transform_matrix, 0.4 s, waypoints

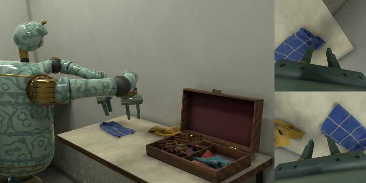R 593 -93 82, 1 -2 -100, -71 71 -2, 41. L 566 117 81, 19 0 -98, 81 56 16, 39. Base. Camera -373 -1504 586, 57 80 -21, 80 -59 -8
right matrix: -0.706 -0.708 0.012 0.593 -0.708 0.706 -0.019 -0.093 0.004 -0.022 -1.000 0.082; gripper: 0.041
left matrix: -0.554 0.810 0.195 0.566 0.826 0.564 0.005 0.117 -0.106 0.164 -0.981 0.081; gripper: 0.039
base: 0.000 0.000 0.000

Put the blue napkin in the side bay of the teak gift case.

right matrix: -0.320 -0.947 0.016 0.594 -0.947 0.320 -0.022 -0.087 0.015 -0.022 -1.000 0.080
left matrix: -0.685 0.692 0.228 0.548 0.710 0.704 -0.001 0.111 -0.161 0.161 -0.974 0.079; gripper: 0.042
